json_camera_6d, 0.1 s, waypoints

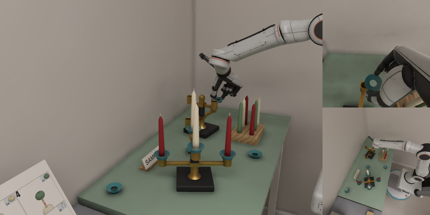R 290 -52 1479, -21 77 61, 80 -23 56, 31, tips 22 31 176, 22 102 178, 9 64 89, -15 61 79, -31 59 72. Base. Camera 627, -3 -94 -34
{"arm": {"position": [0.290, -0.052, 1.479], "rotation": [-0.567, -0.602, 0.562, 0.797, -0.228, 0.560], "gripper": 0.031, "thumb": [0.022, 0.031, 0.176], "index": [0.022, 0.102, 0.178], "middle": [0.009, 0.064, 0.089], "ring": [-0.015, 0.061, 0.079], "little": [-0.031, 0.059, 0.072]}, "base": [0.000, 0.000, 0.000]}

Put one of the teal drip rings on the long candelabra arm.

{"arm": {"position": [0.287, -0.052, 1.482], "rotation": [-0.567, -0.602, 0.562, 0.797, -0.228, 0.560], "gripper": 0.014, "thumb": [0.023, 0.040, 0.175], "index": [0.022, 0.093, 0.176], "middle": [0.009, 0.064, 0.089], "ring": [-0.015, 0.061, 0.079], "little": [-0.030, 0.059, 0.072]}, "base": [0.000, 0.000, 0.000]}
